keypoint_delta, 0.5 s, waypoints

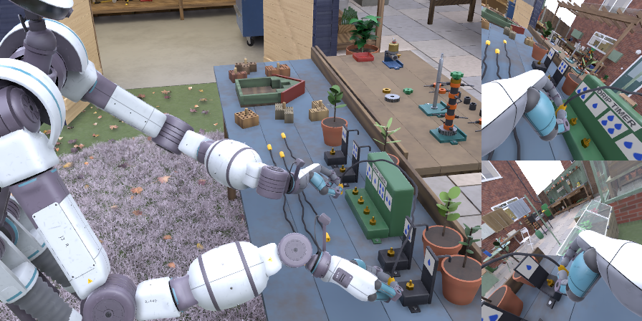R 330 875 956, 83 46 32, 36 0 -93, 2, tips 25 41 133, 27 71 135, 9 56 78. L 281 878 1394, 87 47 -13, -15 1 -99, 2, tips 26 -41 134, 27 -71 136, 8 -55 79. Base. Camera 954, -2 48 88, 100 4 0

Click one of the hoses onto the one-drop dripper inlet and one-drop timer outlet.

R518501510503497497499497505t501505498i501495497m500500500 L519500494501497506500497497t501493497i501507497m500500500
